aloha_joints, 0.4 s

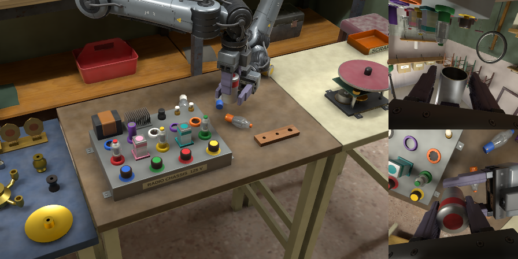R joints -1 0 -50 91 -30 -91 43, 249 77 197, 0 0 -100, -62 79 0, 44. L joints -5 30 -74 64 38 48 33, 249 77 159, 62 -79 0, 79 62 0, 58. Torso joints 724. Base. Camera 1132 -442 880, -70 32 -64, 41 91 2
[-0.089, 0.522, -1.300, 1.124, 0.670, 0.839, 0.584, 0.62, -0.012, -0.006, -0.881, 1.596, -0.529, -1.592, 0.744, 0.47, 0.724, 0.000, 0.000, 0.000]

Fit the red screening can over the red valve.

[-0.110, 0.561, -1.303, 1.156, 0.677, 0.831, 0.581, 0.65, -0.035, 0.015, -0.831, 1.630, -0.550, -1.595, 0.707, 0.36, 0.724, 0.000, 0.000, 0.000]
